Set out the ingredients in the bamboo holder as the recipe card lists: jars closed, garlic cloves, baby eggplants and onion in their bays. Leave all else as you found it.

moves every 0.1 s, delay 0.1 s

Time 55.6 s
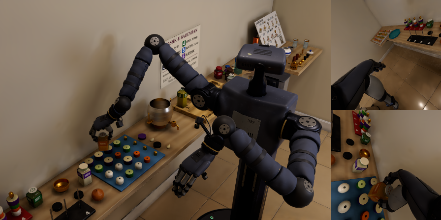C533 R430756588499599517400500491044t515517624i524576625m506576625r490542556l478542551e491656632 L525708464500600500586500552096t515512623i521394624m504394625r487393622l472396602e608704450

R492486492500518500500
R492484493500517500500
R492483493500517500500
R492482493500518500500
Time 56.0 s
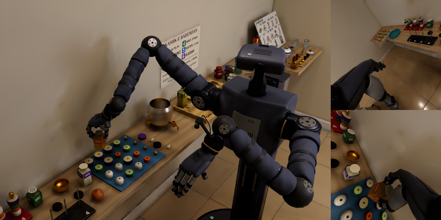C533 R427750585503598517402500519044t515517624i524576625m506576625r490542556l478542551e488656626 L525708464500600500586500552096t515512623i521394624m504394625r487393622l472396602e608704450

R492481493500518500500
R492481492500517500500
R493482493500516500500
R494483494500514500500
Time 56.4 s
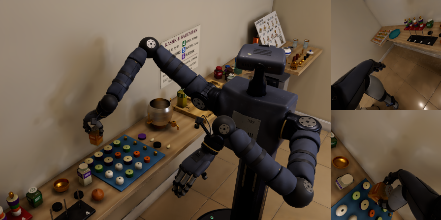C533 R423743581508599515410500545044t515517624i524576625m506576625r490542556l478542551e486654619 L525708464500600500586500552096t515512623i521394624m504394625r487393622l472396602e608704450

R496487496500511500500
R497491497500508500500
R498495498500504500500
hold
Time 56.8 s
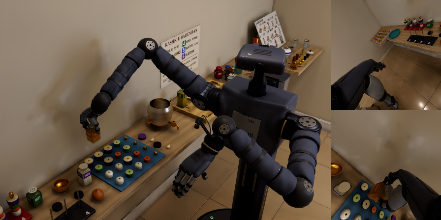C533 R421737579511599513420501560044t515517624i524576625m506576625r490542556l478542551e484653613 L525708464500600500586500552096t515512623i521394624m504394625r487393622l472396602e608704450

hold
hold
B499500500
B495500500
B489500500
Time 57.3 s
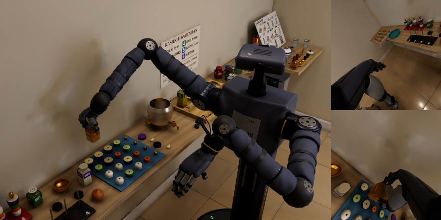C533 R421737579511598514420500560044t515517624i524576625m506576625r490542556l478542551e484653612 L525708464500600500586500552096t515512623i521394624m504394625r487393622l472396602e608704450

B483500500
B477500500
B471500500
B466500500
